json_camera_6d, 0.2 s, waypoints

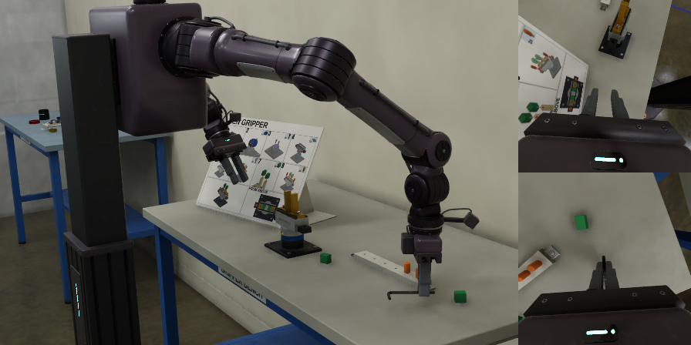R 327 232 1534, 2 97 22, -5 22 -97, 5. L -54 16 2105, 43 87 -23, -73 18 -66, 24. Base. Camera 621, -5 -97 -22
{"right": {"position": [0.327, 0.232, 1.534], "rotation": [0.998, -0.007, -0.055, -0.052, 0.223, -0.973], "gripper": 0.005}, "left": {"position": [-0.054, 0.016, 2.105], "rotation": [0.535, -0.454, -0.713, -0.728, 0.180, -0.661], "gripper": 0.024}, "base": [0.000, 0.000, 0.000]}

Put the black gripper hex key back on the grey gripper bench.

{"right": {"position": [0.332, 0.251, 1.533], "rotation": [0.999, -0.037, -0.035, -0.026, 0.226, -0.974], "gripper": 0.000}, "left": {"position": [-0.054, 0.016, 2.105], "rotation": [0.535, -0.454, -0.712, -0.728, 0.179, -0.662], "gripper": 0.024}, "base": [0.000, 0.000, 0.000]}
